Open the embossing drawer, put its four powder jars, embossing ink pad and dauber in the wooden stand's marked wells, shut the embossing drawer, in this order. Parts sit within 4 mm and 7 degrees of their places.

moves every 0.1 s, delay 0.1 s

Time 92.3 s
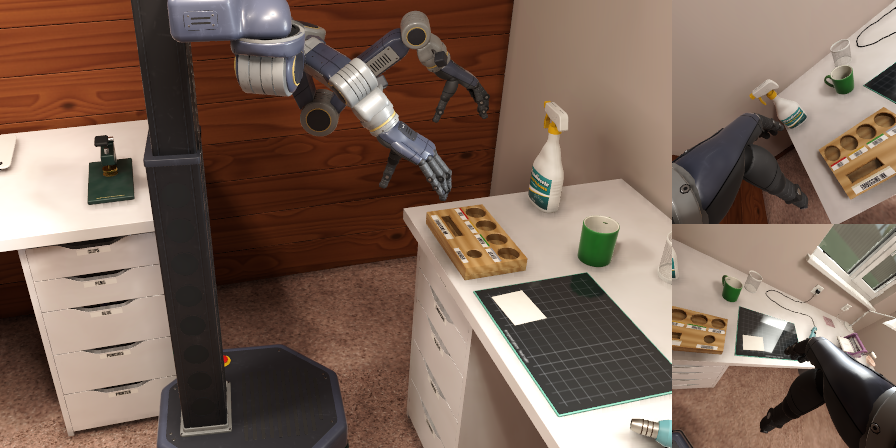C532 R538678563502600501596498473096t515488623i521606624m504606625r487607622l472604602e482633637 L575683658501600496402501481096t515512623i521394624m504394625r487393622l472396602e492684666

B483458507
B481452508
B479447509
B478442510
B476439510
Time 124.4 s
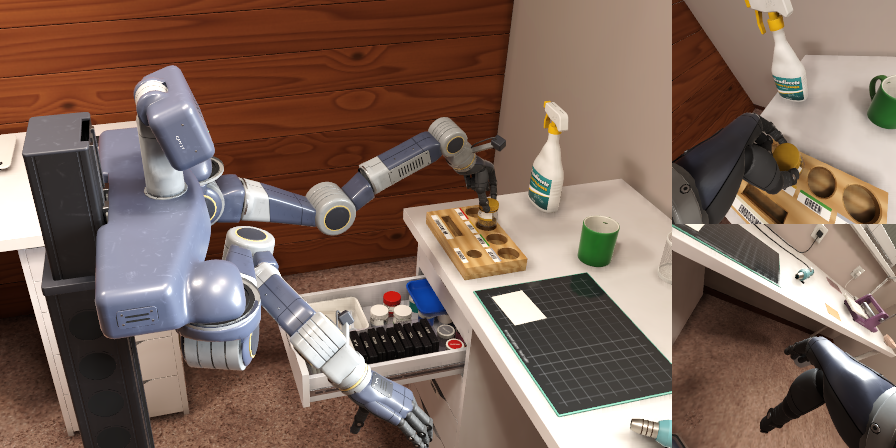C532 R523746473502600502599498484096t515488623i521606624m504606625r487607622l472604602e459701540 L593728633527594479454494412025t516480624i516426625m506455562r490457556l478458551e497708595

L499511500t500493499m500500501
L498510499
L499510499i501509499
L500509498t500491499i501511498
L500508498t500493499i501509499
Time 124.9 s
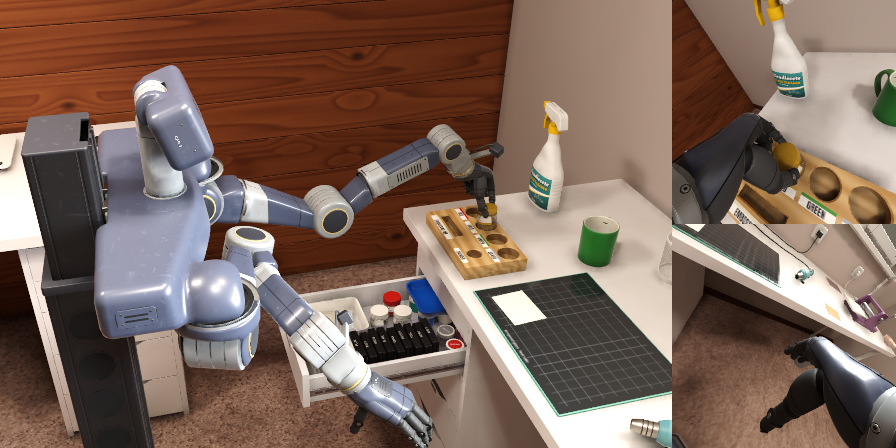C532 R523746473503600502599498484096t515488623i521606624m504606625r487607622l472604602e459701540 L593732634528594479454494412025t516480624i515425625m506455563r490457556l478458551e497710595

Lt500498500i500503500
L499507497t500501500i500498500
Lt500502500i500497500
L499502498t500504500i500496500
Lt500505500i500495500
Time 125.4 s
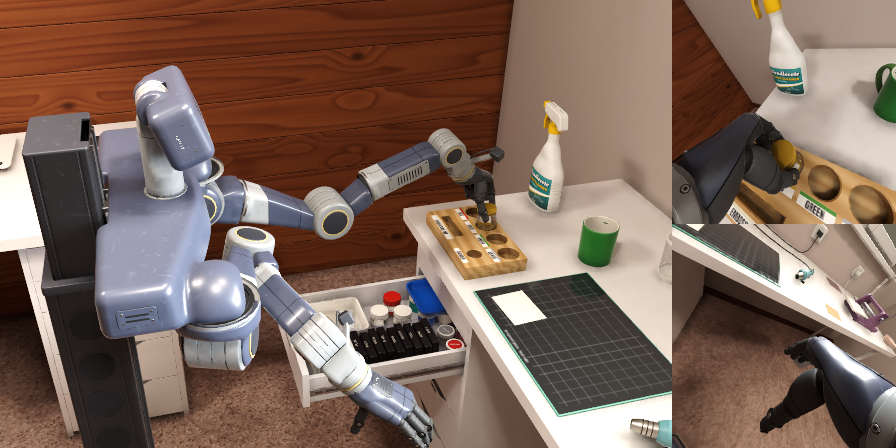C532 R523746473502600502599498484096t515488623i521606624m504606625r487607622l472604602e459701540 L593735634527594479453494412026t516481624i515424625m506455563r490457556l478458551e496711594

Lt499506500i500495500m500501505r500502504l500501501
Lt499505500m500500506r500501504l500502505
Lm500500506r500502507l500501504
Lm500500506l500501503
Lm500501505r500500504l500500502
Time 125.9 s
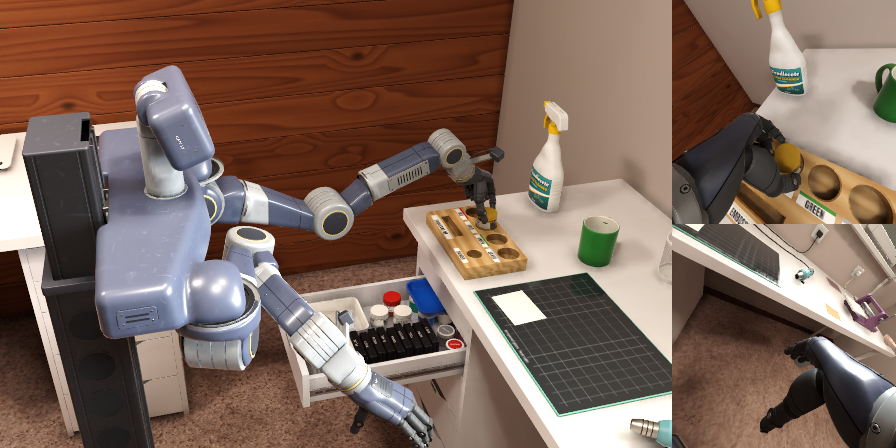C532 R523746473502600502599498484096t515488623i521606624m504606625r487607622l472604602e459701540 L593735634527594479454494412036t516488624i515418625m506456569r490459560l478460555e496711595

Lr500500502
Lr500500502l501500502
hold
Lr500500502l500500502
L499496499l500500502
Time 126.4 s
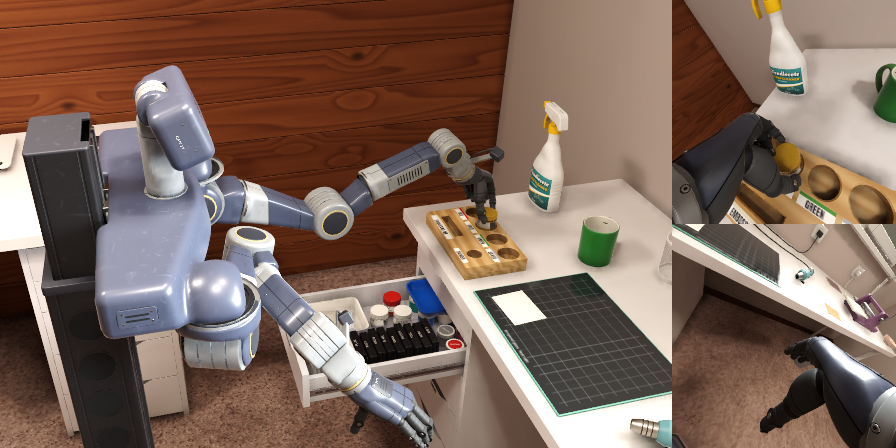C532 R523746473502600502599498484096t515488623i521606624m504606625r487607622l472604602e459701540 L593735634527594479454494412036t516488624i515418625m506457574r490459565l479460557e496711595

L496484498
L491472497500499499500
L478477495500497497500
L464491492500495496500e483537500
L455499491500494496500e477545497
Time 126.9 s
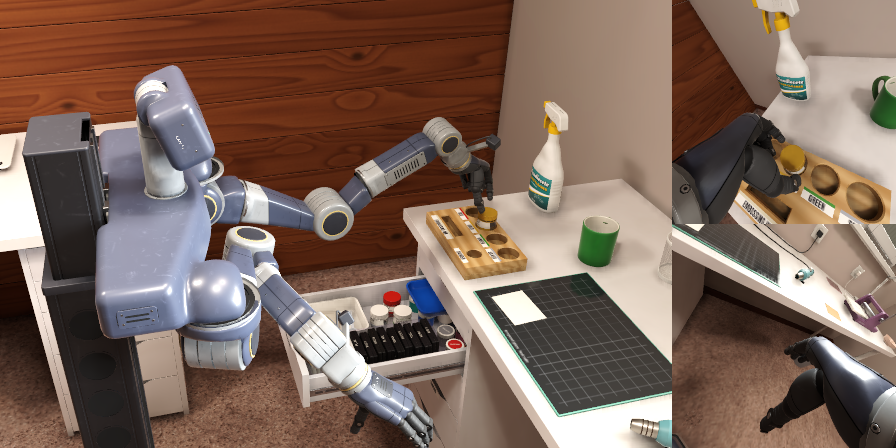C532 R523746473502600502599498484096t515488623i521606624m504606625r487607622l472604602e459701540 L589727633530593480455495411036t516488624i515418625m506457574r490459566l478460559e495713594

L451500489500493495500
L448503488500492494500
L446506488500492494500
L447512489500490493500
L450519490500489492500
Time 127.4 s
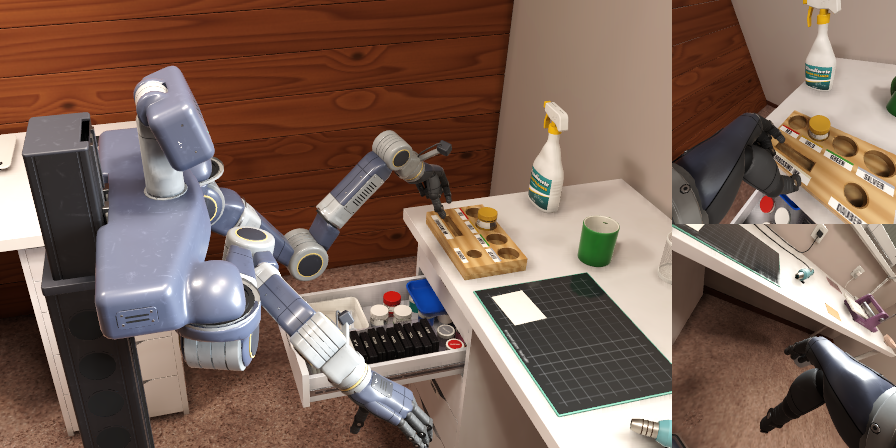C532 R523746473502600502599498484096t515488623i521606624m504606625r487607622l472604602e459701540 L563727628542589485467499405036t515488624i515418625m506457574r490459566l478460559e481737590

L455527490500488491500
L461534491500486490500
L468540493500486489500
L475544495500486489500
L480546495500486489500
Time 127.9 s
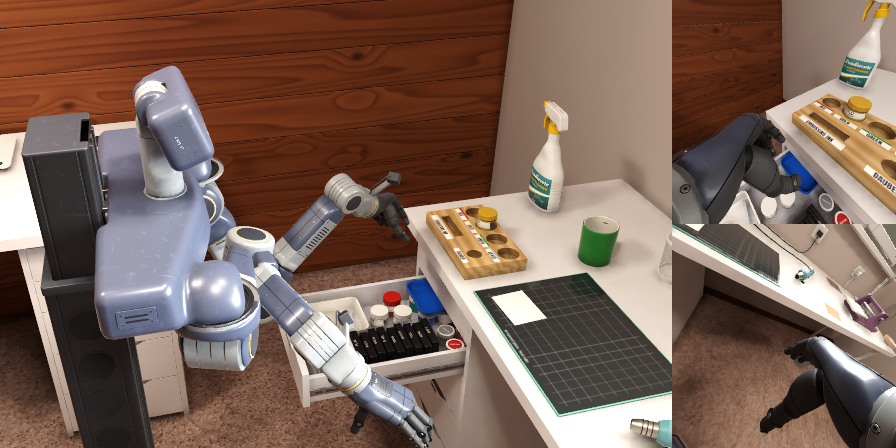C532 R523746473502600502599498484096t515488623i521606624m504606625r487607622l472604602e459701540 L543740624558581496489503401036t515488624i515418625m506457574r490459566l478460559e454757577

L482547496500486489500
L484548496500486489500
L484548496500485489500
L485549496500486490500
L487550497500488491500
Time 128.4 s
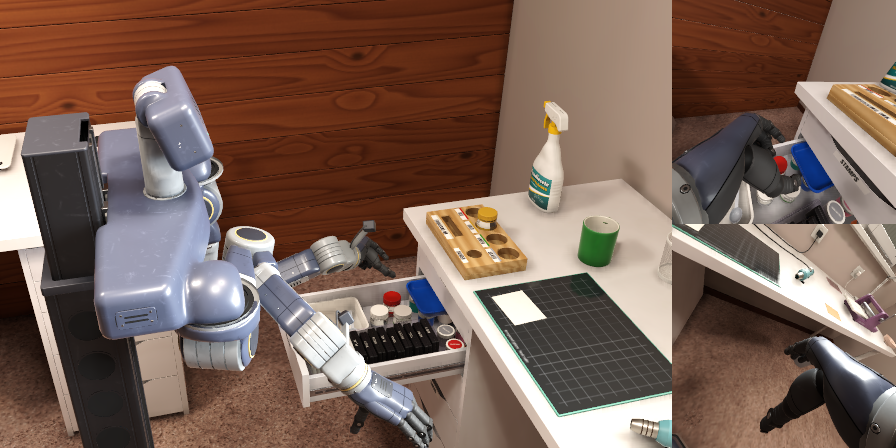C532 R523746473502600502599498484096t515488623i521606624m504606625r487607622l472604602e459701540 L532768623574566516518503402036t515488624i515418625m506457574r490459566l478460559e428761567

L491547498500491493500
L494540498500495495500
L497529499
L498519499500499499500
L499510500
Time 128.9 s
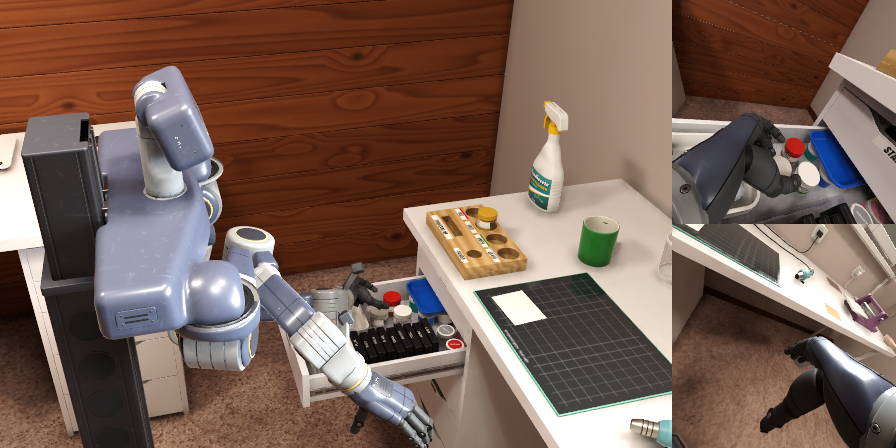C532 R523746473502600502599498484096t515488623i521606624m504606625r487607622l472604602e459701540 L528791623578558526531500405036t515488624i515418625m506457574r490459566l478460559e421760566

hold
L500499500
hold
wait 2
L500507501
L500515502
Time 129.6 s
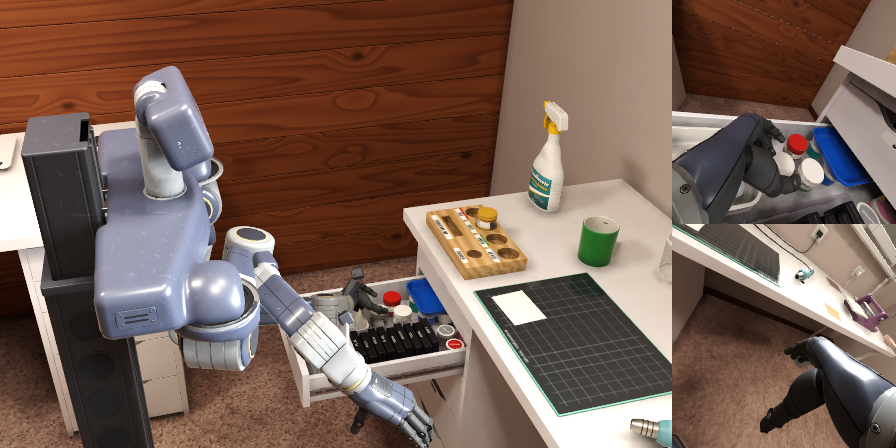C532 R523746473502600502599498484096t515488623i521606624m504606625r487607622l472604602e459701540 L528794623578557526532500405036t515488624i515418625m506457574r490459566l478460559e422760566

L500516502
L500512500t499496500i500504500
L500508500t499495500i500505500
L500504499t500495500
Lt500496500i500505500
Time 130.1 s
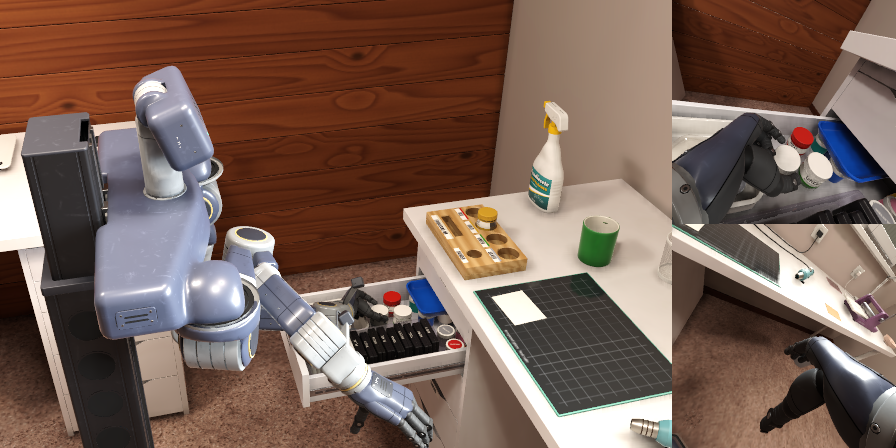C532 R523746473502600502599498484096t515488623i521606624m504606625r487607622l472604602e459701540 L528801623578557526532500405034t515487624i515420625m506457574r490459566l478460559e423760566

Lt500496500i500505500
Li500505500
Lt500501500i500501500
L500498500t501494499i501507499r500500499
L500491500t501487498i502513498m500500497r500500497l500500498
L499481500t501482497i502517496l501500497
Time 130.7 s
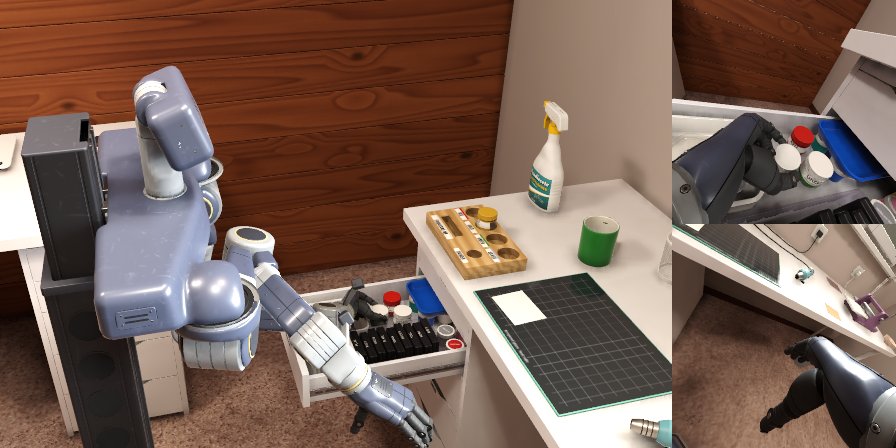C532 R523746473502600502599498484096t515488623i521606624m504606625r487607622l472604602e459701540 L528801623578557526532500405027t515483624i515425626m506457574r490459566l478460559e423760566

L499468500m500500497r500500497
L499457499t502482497i502518496m500500497r500500497l501499498
L501452498m500500497l501500498
L503451497500502500500m500500497r500500497l500500498
L507450495500504500500i502517496m500500497r500500497l500500498
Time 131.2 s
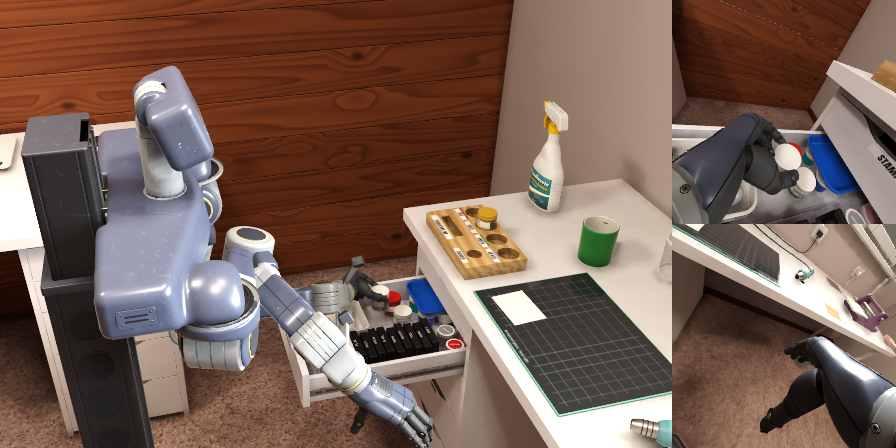C532 R523746473502600502599498484096t515488623i521606624m504606625r487607622l472604602e459701540 L528783623578558526532500405024t515481624i515427625m506457569r490459562l479460556e422760566

L510450493500506500500
L514450490501509500500t501482496m500500497r500499497l500499498
L516450488501511500500
L518451487500511500500
L519452487500511500500m500499498r499499498l500499498
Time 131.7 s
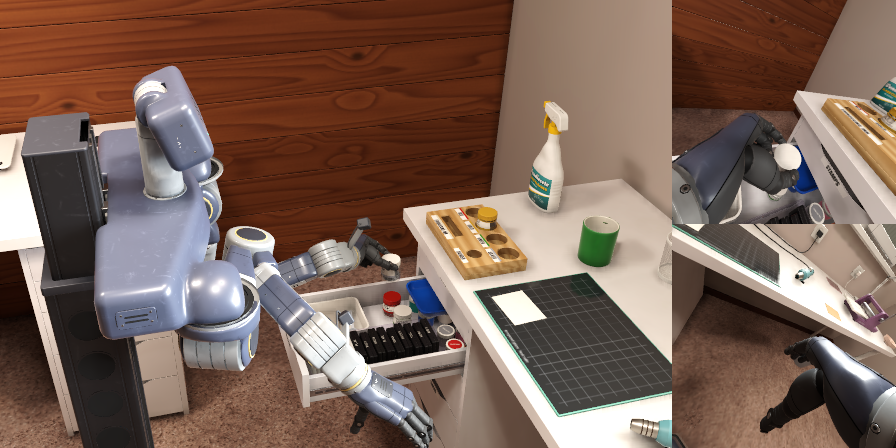C532 R523746473502600502599498484096t515488623i521606624m504606625r487607622l472604602e459701540 L534759619580558517521500402024t515481624i515427625m506457565r491459558l479459553e429761568

L523453487500512500500
L527455488500512499500
L533460488500512499500
L538467488500511500500
L544475489500510500500
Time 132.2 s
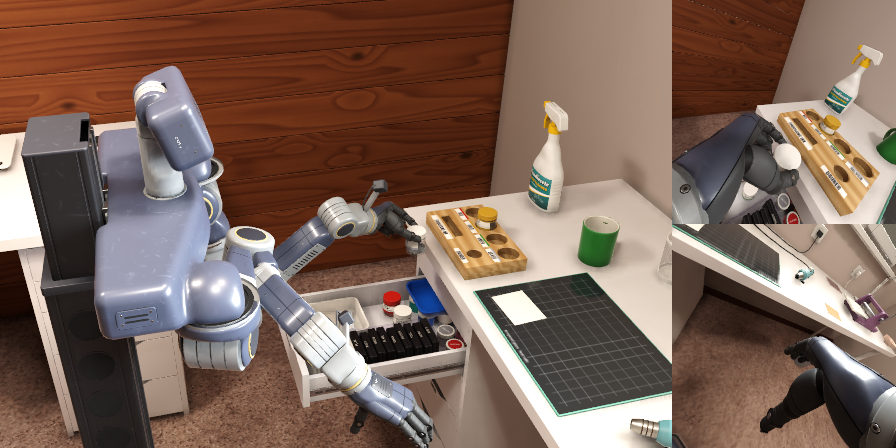C532 R523746473502600502599498484096t515488623i521606624m504606625r487607622l472604602e459701540 L549732611582557498497500400025t515481624i515427625m506456563r490458556l478458551e451758573

L549483491500510500500e537481513
L551491493500509500500e532481512
L552498495500507499500
L552504495500506499500
L551507496500505499500
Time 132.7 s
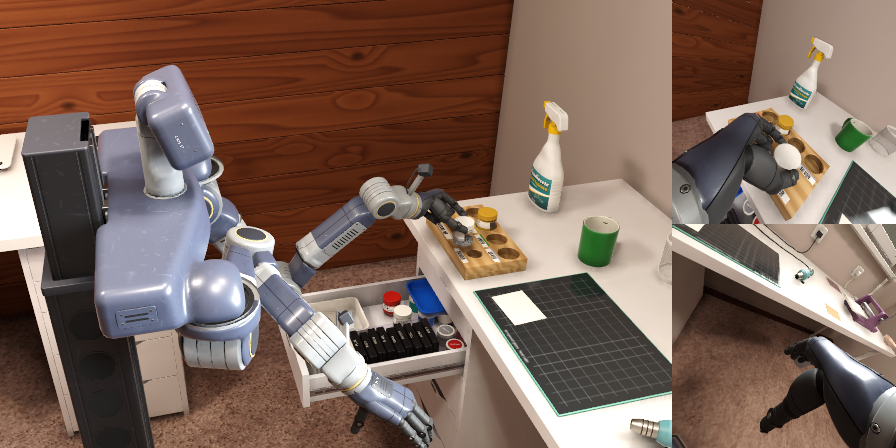C532 R523746473502600502599498484096t515488623i521606624m504606625r487607622l472604602e459701540 L576725606580558483480500402025t515481624i515427625m506456563r490458556l478458551e471748579

L544507497500504499500
L535505497500503500500
L523503498500502500500
L514502499500501499500
L506502500
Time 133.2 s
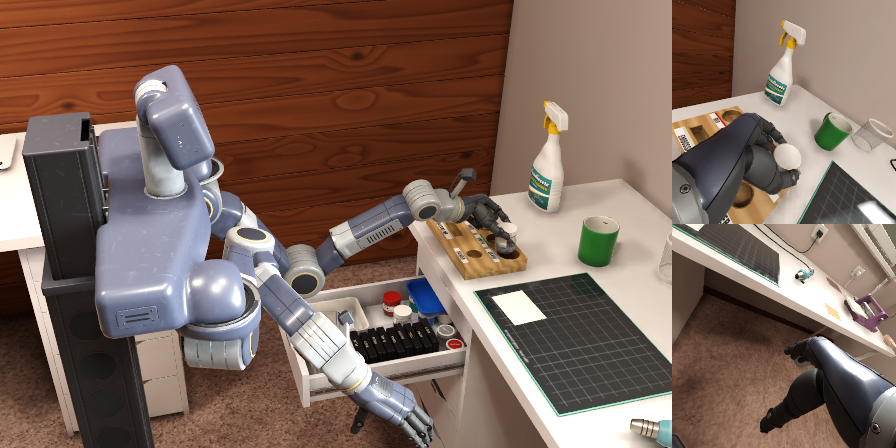C532 R523746473502600502599498484096t515488623i521606624m504606625r487607622l472604602e459701540 L597728604578558477473500404025t515481624i515427625m506456563r490458556l478458551e483739580

hold
hold
L499499499
hold
hold
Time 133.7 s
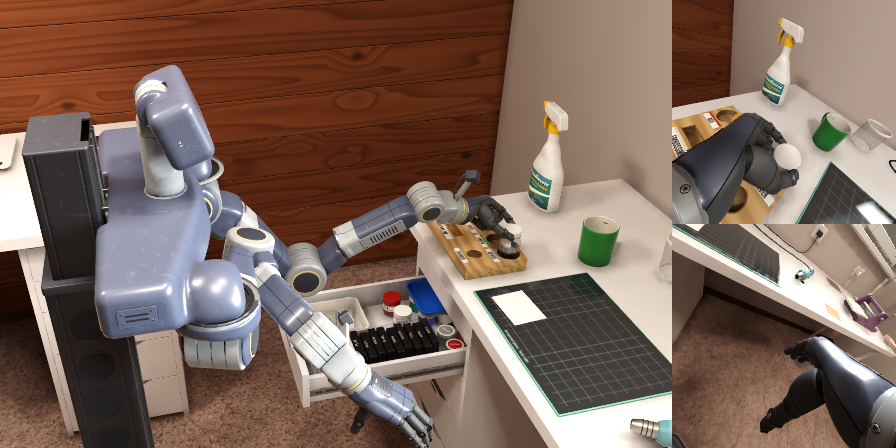C532 R523746473502600502599498484096t515488623i521606624m504606625r487607622l472604602e459701540 L599728604579557477472500404025t515481624i515427625m506456563r490458556l478458551e483738580

hold
L500504500500501500500
L500508500
L499511500
L499511500
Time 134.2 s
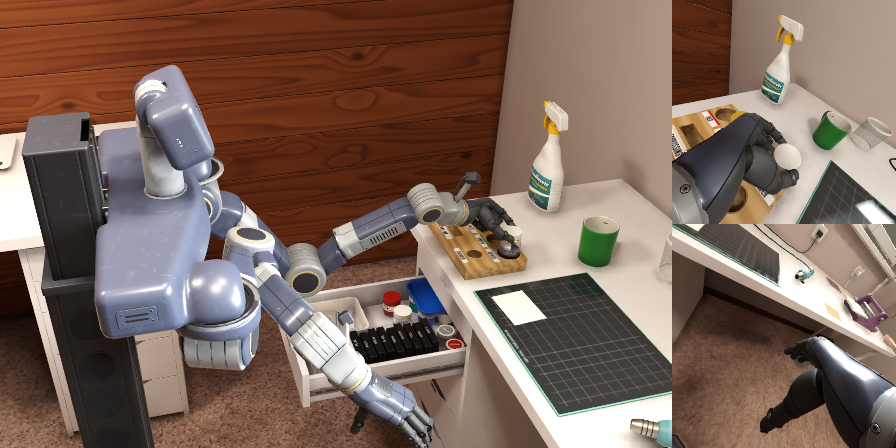C532 R523746473502600502599498484096t515488623i521606624m504606625r487607622l472604602e459701540 L599730604578557476471500404025t515481624i515427625m506456563r490458556l478458551e483738580

L499509499
L499507499
L499504499
L499503499t501487498i501513498r500499500
Lt500495499i500504499
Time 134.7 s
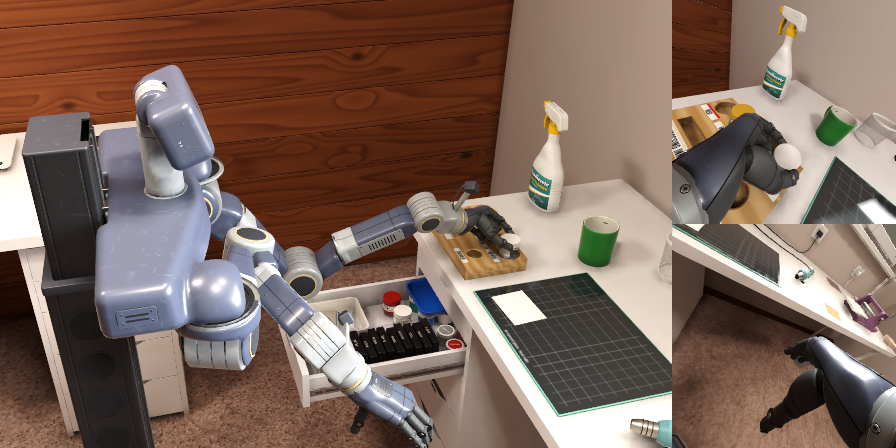C532 R523746473502600502599498484096t515488623i521606624m504606625r487607622l472604602e459701540 L599735604578557476471500404025t515481624i515427625m506456563r490458556l478458551e481740580

Lt500501500i500499500r500501500
L499500500t500502500i500498500r500501500
Lt500503500i500497500
Lt500504500i500496500
Lt499507500i500494500m500501505r500501502l500502504
Lt500505500m500500506r500501506l500501503
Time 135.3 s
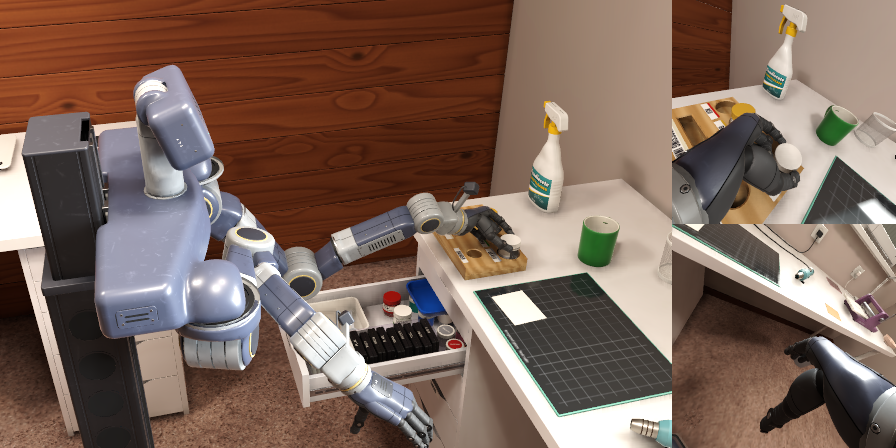C532 R523746473502600502599498484096t515488623i521606624m504606625r487607622l472604602e459701540 L599736604578557476472500404030t515484624i515423625m506456563r490458556l478458551e481740580

Lt500503500m500500506l501502506
Lm500500506l501501504
Li500499500m500500505r500500502l500500503
Lm500500504r500500502l500500502
Lm500500502r500500502l500500502
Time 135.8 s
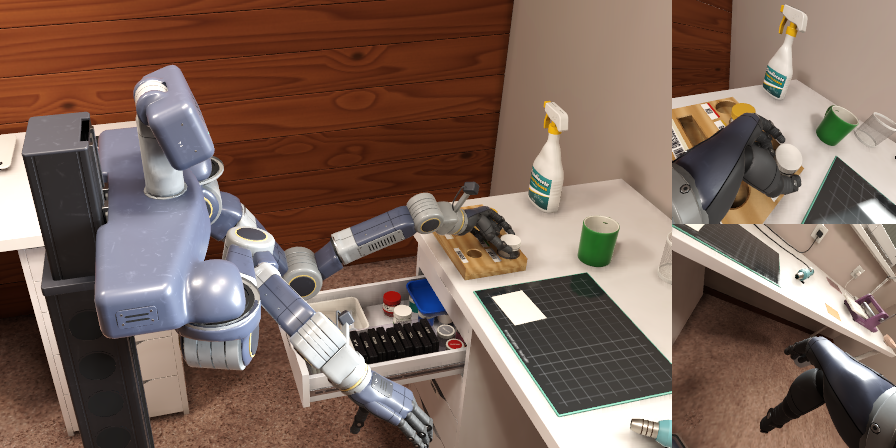C532 R523746473502600502599498484096t515488623i521606624m504606625r487607622l472604602e459701540 L599736604578557476472500404037t515489624i515418625m506456572r490460562l479461557e481740580

Lr500500502
Lr500500502
L499496499r500500502
L496484500501500500500
L490472501501500501500
L473477504502501502500
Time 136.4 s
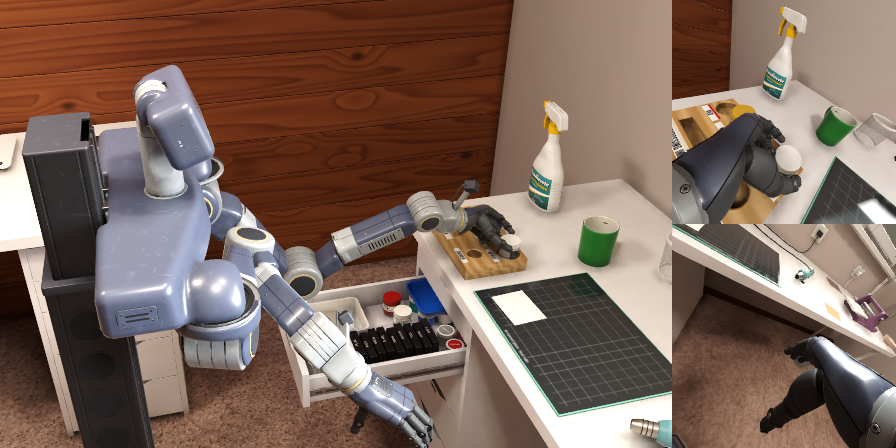C532 R523746473502600502599498484096t515488623i521606624m504606625r487607622l472604602e459701540 L599733604578558477472500404037t515489624i515418625m506456574r490460566l478461559e481740580

L456489507502502504500e481516508
L448498510503503505500e474520508
L448500510503503505500
L448502510503503505500
L449505510503504506500
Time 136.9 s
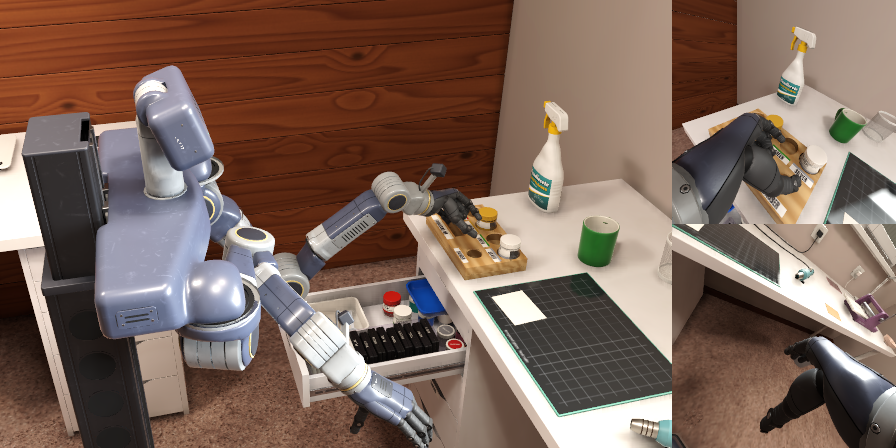C532 R523746473502600502599498484096t515488623i521606624m504606625r487607622l472604602e459701540 L580727608574563477469502405037t515489624i515418625m506456574r490460566l478461559e472747582

L451512513504504507500
L454519516505504508500
L461527518505505509500
L468533520505506509500
L476539521506506510500
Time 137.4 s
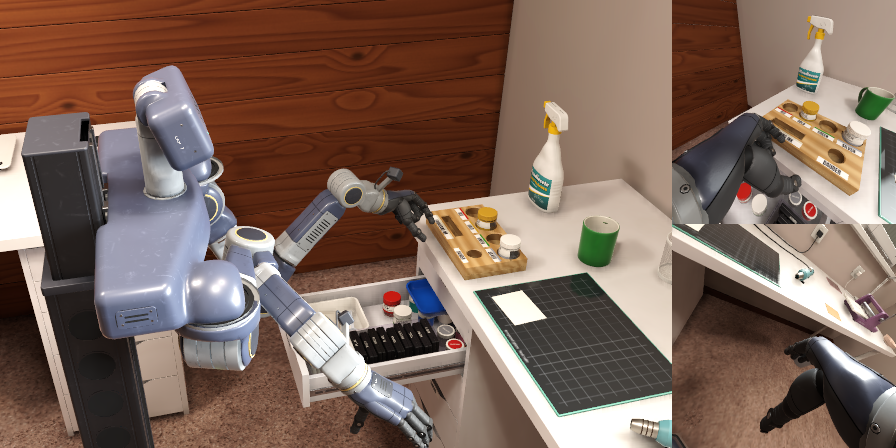C532 R523746473502600502599498484096t515488623i521606624m504606625r487607622l472604602e459701540 L552736617563574477461505408037t515489624i515418625m506456574r490460566l478461559e457755582

L483543521506505510500
L488545521506505510500
L490545520506505509500
L491546520506505509500
L491546520506505509500
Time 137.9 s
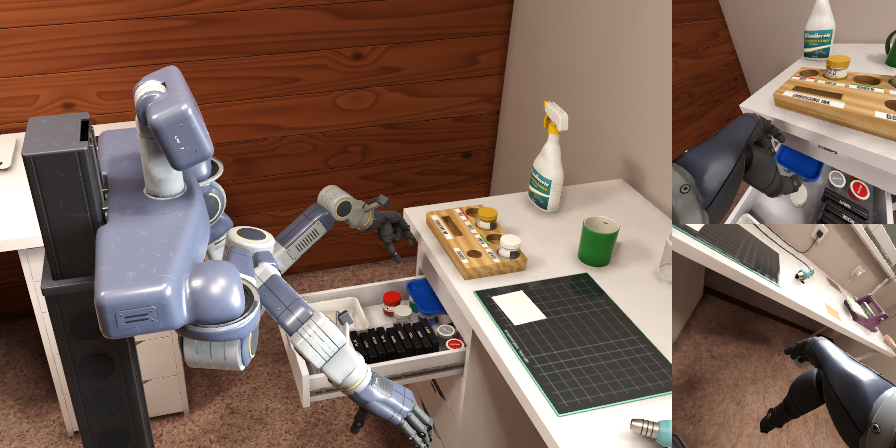C532 R523746473502600502599498484096t515488623i521606624m504606625r487607622l472604602e459701540 L542760629546587480450507413037t515489624i515418625m506456574r490460566l478461559e448758580

L492547518506505508500
L494547514505504507500
L496542509503502505500
L497534504
L498523501
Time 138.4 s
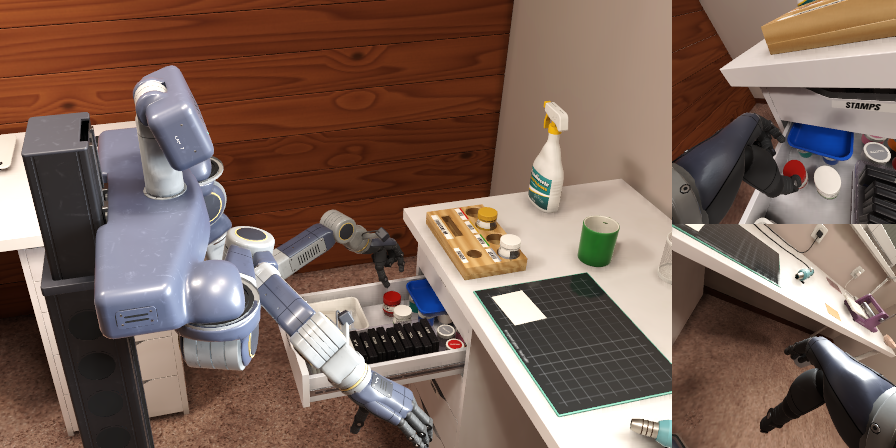C532 R523746473502600502599498484096t515488623i521606624m504606625r487607622l472604602e459701540 L538786638532594485443506418037t515489624i515418625m506456574r490460566l478461559e445758580

L499514499
L500506499
hold
hold
hold
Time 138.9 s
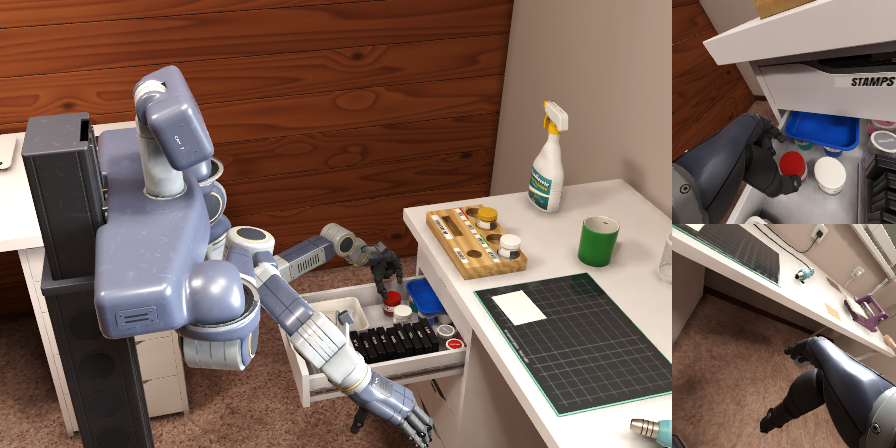C532 R523746473502600502599498484096t515488623i521606624m504606625r487607622l472604602e459701540 L538793638532594485443506418037t515489624i515418625m506456574r490460566l478461559e444759579

hold
L500506498
L500514498
L500516498
L500512499t500496500i500504500
L500508499t500495500i500505500
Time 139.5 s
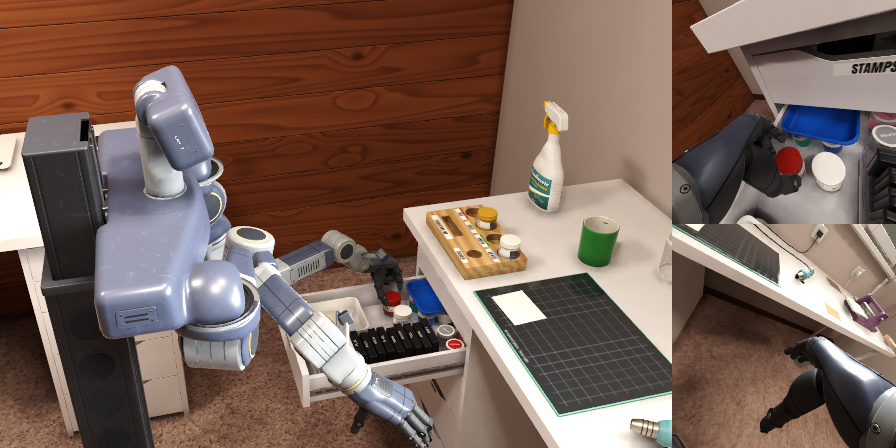C532 R523746473502600502599498484096t515488623i521606624m504606625r487607622l472604602e459701540 L538799638532594485443506418037t515489624i515418625m506456574r490460566l478461559e443759578

L499504499i500505500
Lt500496500i500505500
Lt500496500i500505500
Li500505500
Lt500496500i500501500
L500498500t500495499i501506499
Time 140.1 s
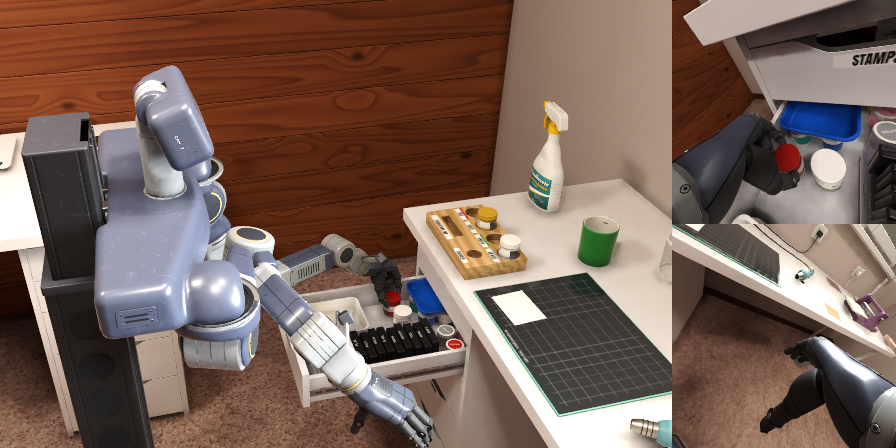C532 R523746473502600502599498484096t515488623i521606624m504606625r487607622l472604602e459701540 L538801638532594485443507418027t515483624i515425625m506456574r490460566l478461559e443759578

L500491500t500488498i501512498m500500497r500500497l501500498
L500481499t501484497i502518496
L499467499t501484497m500500497r500500497l501500497
L499456499t501482497i502518496m500500497r500500497
L500450500m500500497r500500497l500500498
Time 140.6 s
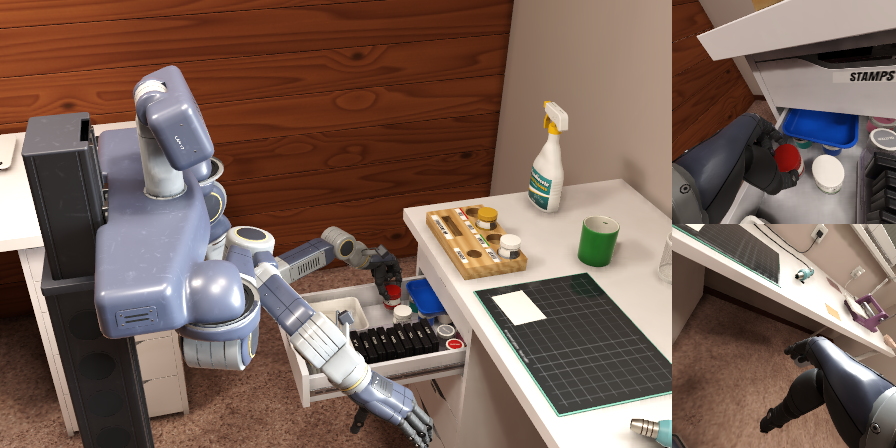C532 R523746473502600502599498484096t515488623i521606624m504606625r487607622l472604602e459701540 L538793638532594485443507418025t515482624i515427625m506456571r490460563l479460557e444759578

L501449500m500500497r500500497l500500498
L501449500500499500500t502482496m500500497r500500497l500500498e513494515
L502448500500498500500
L503446500500498501500m500500497r500499497l500499498
L505445499500497500500
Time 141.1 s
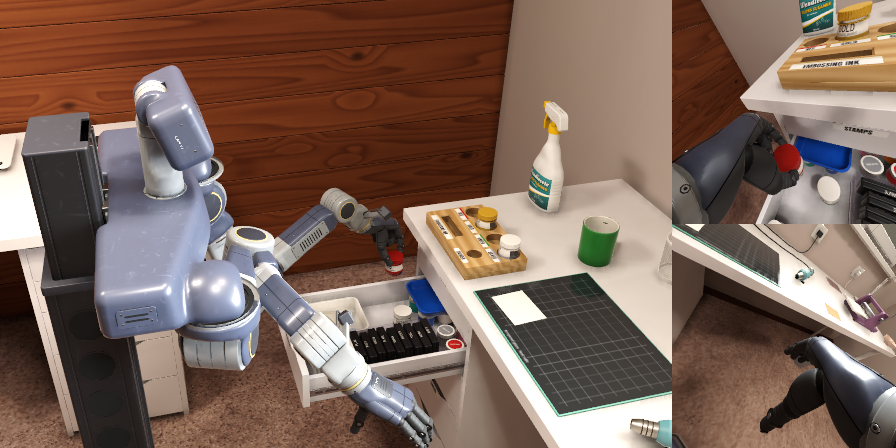C532 R523746473502600502599498484096t515488623i521606624m504606625r487607622l472604602e459701540 L539766638532594486444507417024t515481624i515427625m506456566r490460559l479460554e450756584

L505445500500496500500
L507446500500497500500m500499498r500499499l500499499
L513448502500497500500
L521451504500496500500
L531460506500496500500r499499499l500499499
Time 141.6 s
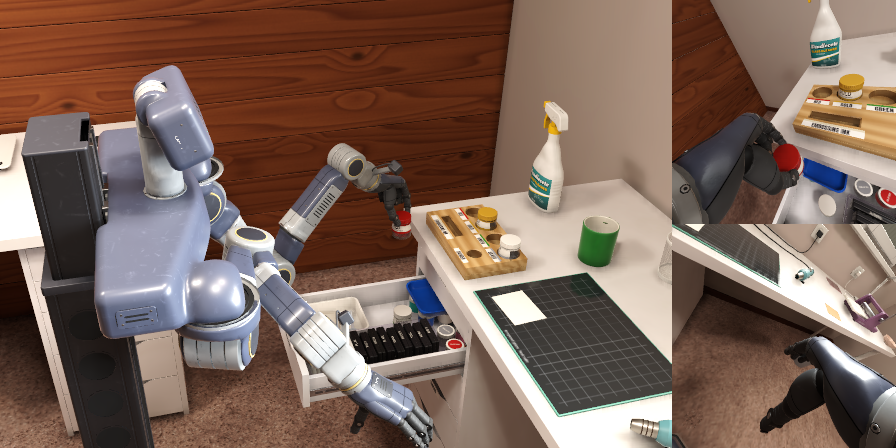C532 R523746473502600502599498484096t515488623i521606624m504606625r487607622l472604602e459701540 L543737639533594488450507414025t515481624i515427625m506455563r490458557l478459552e465747595

L541470508500496500500
L548484510501497500500
L551494511501498500500
L551503512501498499500
L550506511500498499500
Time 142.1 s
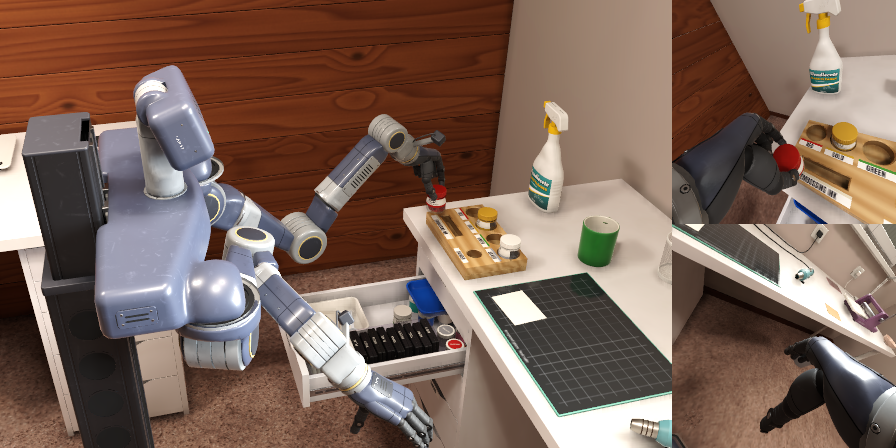C532 R523746473502600502599498484096t515488623i521606624m504606625r487607622l472604602e459701540 L563724643532594490455506411025t515481624i515427625m506455563r490458556l478458551e483729601

L543507509
L535505507501499499500
L524504505
L514502503501499499500
L506502501
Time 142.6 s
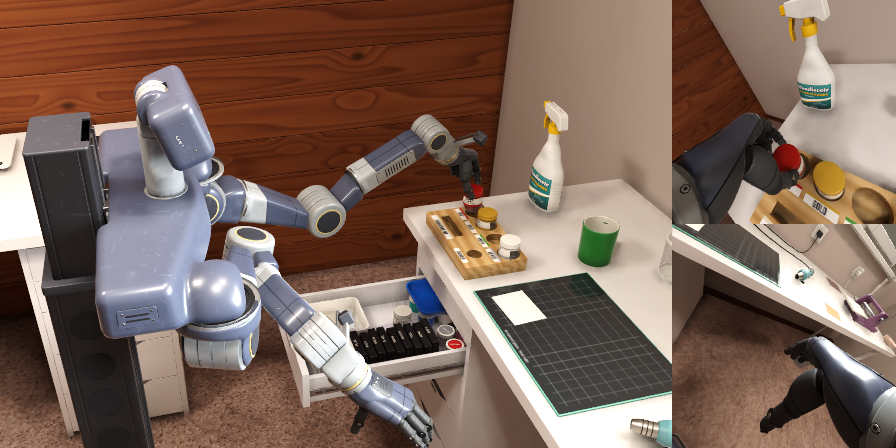C532 R523746473502600502599498484096t515488623i521606624m504606625r487607622l472604602e459701540 L587727649533594490457506410025t515481624i515427625m506455563r490458556l478458551e492713601

L501500500
hold
hold
hold
hold
L500503498
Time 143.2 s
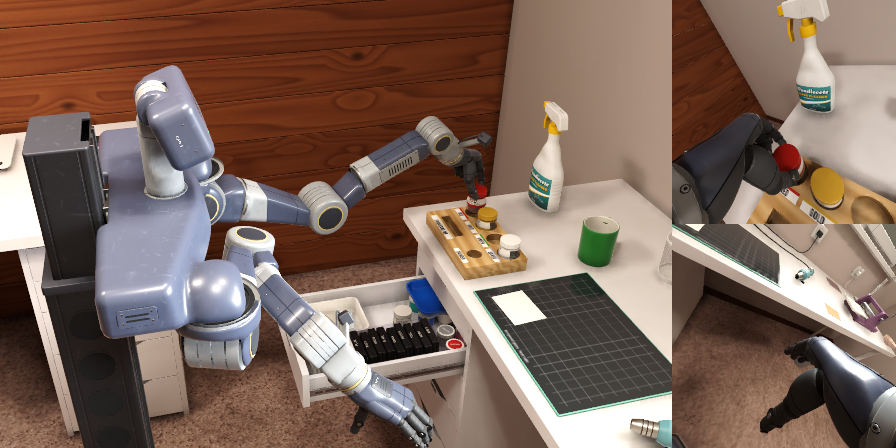C532 R523746473502600502599498484096t515488623i521606624m504606625r487607622l472604602e459701540 L589728649533594491458507410025t515481624i515427625m506455563r490458556l478458551e493712601

L501508498
L500511498
L499510499
L499509499
L499510499
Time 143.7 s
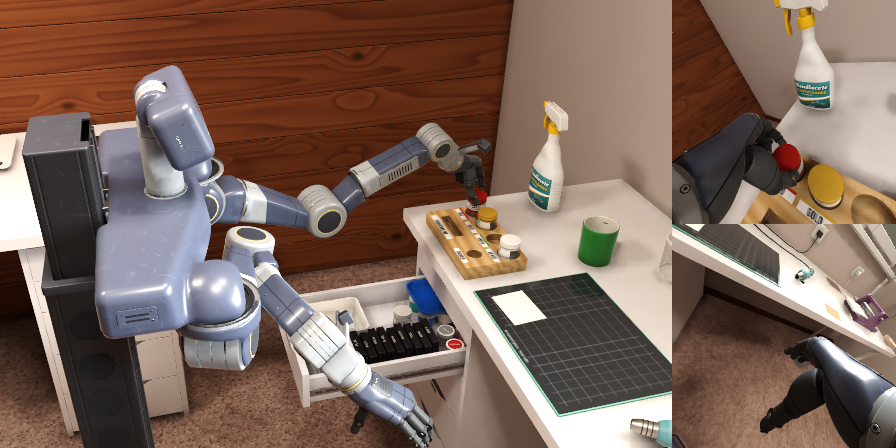C532 R523746473502600502599498484096t515488623i521606624m504606625r487607622l472604602e459701540 L589732649534594491458507410025t515482624i515428625m506455563r490458556l478458551e493713601

L500510499
L500510500t501486498i502511498r500499500
Lt500495499i500504499r500499500
Lt500501500i500499500r500501500
Lt500502500i500499500r500501500
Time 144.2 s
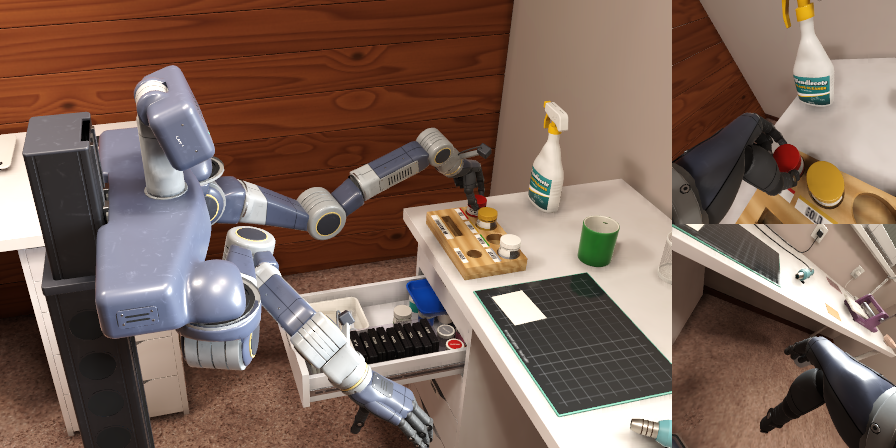C532 R523746473502600502599498484096t515488623i521606624m504606625r487607622l472604602e459701540 L589735649533594491457507410026t516482624i515427625m506455563r490457556l478458551e492715600

Lt500504500i500498500
Lt500504500i500497500
Lt499506500i500492500m500501505r500500503l500502503
Lt499503500m500502507r500501504l501503505
Lm500502508r500501507l500501503
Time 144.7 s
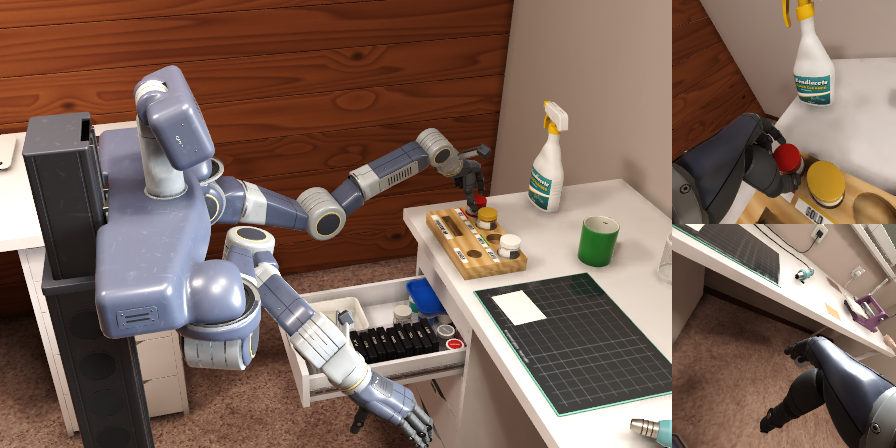C532 R523746473502600502599498484096t515488623i521606624m504606625r487607622l472604602e459701540 L589735649533594491458507410035t515488624i515421625m506456565r490458558l478459552e492715600

Lm500500506l501502503
Lm500499504r500501504l501501503
Lm500499503r500501503
Lr500500502
Lr500500502l500500502
hold
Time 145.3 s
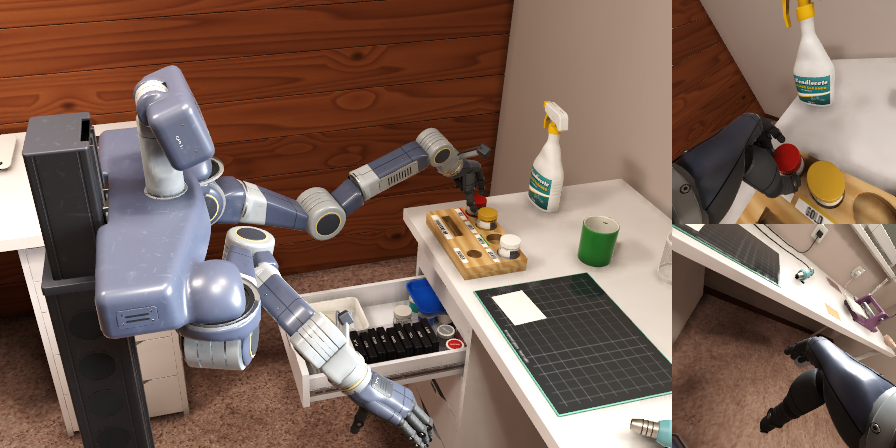C532 R523746473502600502599498484096t515488623i521606624m504606625r487607622l472604602e459701540 L589735649533594491458507410037t515489624i515418625m506456574r490460565l479461558e492715600

L499496498
L496484497
L490472495500500499500
L475477490499499499500
L460491483e482533499
L452499480499499500500
